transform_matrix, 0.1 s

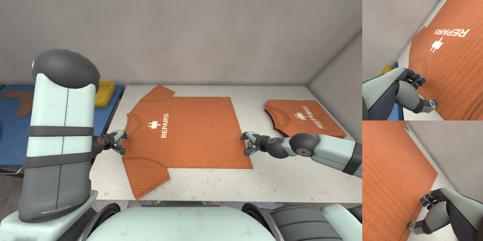R 389 -323 42, 0 0 -100, 100 -2 0, 51, tips 13 8 105, 17 73 106, 4 70 105, -10 71 102. L 396 287 45, -1 0 -100, -100 3 1, 47, tips 13 -11 105, 17 -69 105, 4 -71 105, -10 -71 102. Base. Head 0 54. Camera 127 -1 608, 59 0 -81, 0 -100 0
right matrix: 0.021 1.000 -0.003 0.389 1.000 -0.021 -0.005 -0.323 -0.005 -0.003 -1.000 0.042; gripper: 0.051; thumb: 0.013 0.008 0.105; index: 0.017 0.073 0.106; middle: 0.004 0.070 0.105; ring: -0.010 0.071 0.102
left matrix: -0.026 -1.000 -0.006 0.396 -1.000 0.026 -0.001 0.287 0.001 0.006 -1.000 0.045; gripper: 0.047; thumb: 0.013 -0.011 0.105; index: 0.017 -0.069 0.105; middle: 0.004 -0.071 0.105; ring: -0.010 -0.071 0.102
base: 0.000 0.000 0.000
head: -0.001 0.942

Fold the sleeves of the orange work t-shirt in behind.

right matrix: 0.025 1.000 -0.002 0.389 1.000 -0.025 -0.004 -0.323 -0.004 -0.002 -1.000 0.041; gripper: 0.050; thumb: 0.013 0.007 0.105; index: 0.017 0.074 0.106; ring: -0.010 0.070 0.102
left matrix: -0.026 -1.000 -0.005 0.396 -1.000 0.026 0.000 0.287 0.000 0.005 -1.000 0.045; gripper: 0.048; thumb: 0.013 -0.009 0.104; index: 0.017 -0.070 0.105; ring: -0.010 -0.070 0.102
